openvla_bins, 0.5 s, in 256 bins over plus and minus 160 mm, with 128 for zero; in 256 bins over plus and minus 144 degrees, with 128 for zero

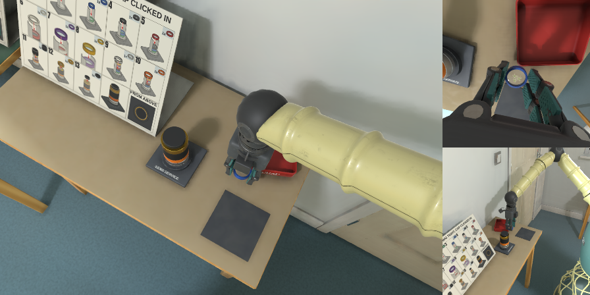R 50 45 712, -7 40 91, 90 42 -11, 39. Camera 1460, 8 -41 -91

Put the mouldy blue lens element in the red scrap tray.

178 87 142 128 125 122 66
